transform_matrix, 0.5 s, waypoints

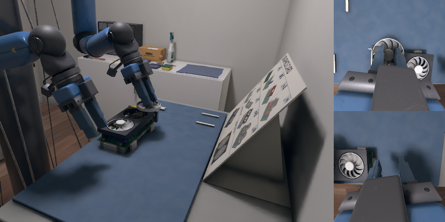R 399 -162 969, 46 8 -88, 17 -99 0, 42. L 437 60 978, 50 -6 -86, -11 -99 0, 26. Base. Camera 738 -577 1253, -32 86 -41, 93 37 6
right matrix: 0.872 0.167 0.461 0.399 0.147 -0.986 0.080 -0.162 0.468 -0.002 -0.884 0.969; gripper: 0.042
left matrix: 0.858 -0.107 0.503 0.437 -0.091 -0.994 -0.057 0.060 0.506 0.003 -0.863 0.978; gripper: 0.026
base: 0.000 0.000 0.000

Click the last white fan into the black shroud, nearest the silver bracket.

left matrix: 0.859 -0.107 0.500 0.392 -0.090 -0.994 -0.058 0.053 0.503 0.004 -0.864 0.961; gripper: 0.000
